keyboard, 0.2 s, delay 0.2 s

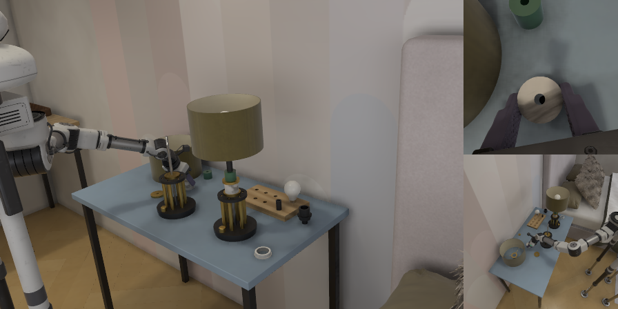R -252 771 1767, 34 84 43, 78 1 -62, 44. Base. Camera 802, -3 35 94, 100 8 0

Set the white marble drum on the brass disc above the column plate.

> a18 r25 s9 l2 x10
